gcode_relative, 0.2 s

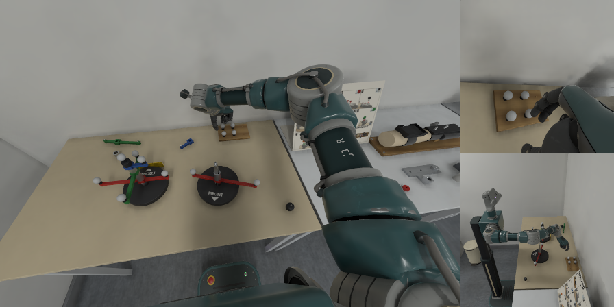R 677 -43 146, 0 -1 -100, 77 -64 1, 41, tips 15 19 124, 24 75 126, 7 74 125, -10 40 66, -21 39 59. Base. Head -8 52. Camera 130 -13 632, 61 -8 -79, -14 -99 0

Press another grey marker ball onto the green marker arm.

G91 G1 X30.5 Y-11.1 Z-20.7 A0.1 B0.1 C-0.8 S40.4
